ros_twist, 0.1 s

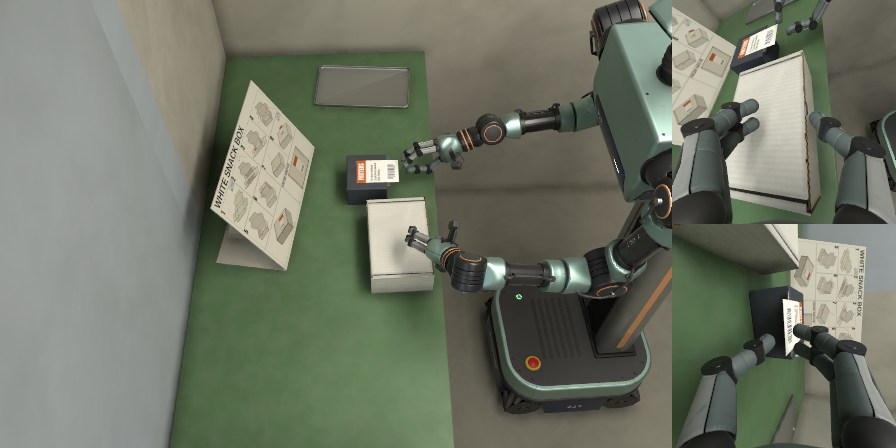R 520 -230 864, 93 18 -32, 33 -3 94, 20, tips 0 -19 145, 12 18 147, -12 18 147. L 506 24 898, 27 -78 -57, -89 1 -45, 56, tips 0 37 145, 12 -35 146, -12 -36 147. Base. Camera 684 945 2368, 2 -55 -83, -100 4 -6

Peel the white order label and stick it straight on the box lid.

right_twist: {linear: {x: 0.068, y: 0.014, z: -0.010}, angular: {x: 0.00, y: 0.00, z: 0.00}}
right_gripper: {position: 0.020}
right_thumb: {thumb_x: 0.000, thumb_y: 0.000, thumb_z: 0.000}
right_index: {index_x: 0.000, index_y: 0.000, index_z: 0.000}
right_middle: {middle_x: 0.000, middle_y: 0.000, middle_z: 0.000}
left_twist: {linear: {x: 0.000, y: 0.000, z: 0.000}, angular: {x: 0.00, y: 0.00, z: 0.00}}
left_gripper: {position: 0.055}
left_thumb: {thumb_x: 0.000, thumb_y: 0.000, thumb_z: 0.000}
left_index: {index_x: 0.000, index_y: 0.000, index_z: 0.000}
left_middle: {middle_x: 0.000, middle_y: 0.000, middle_z: 0.000}
cmd_vel: {linear: {x: 0.000, y: 0.000}, angular: {z: 0.00}}
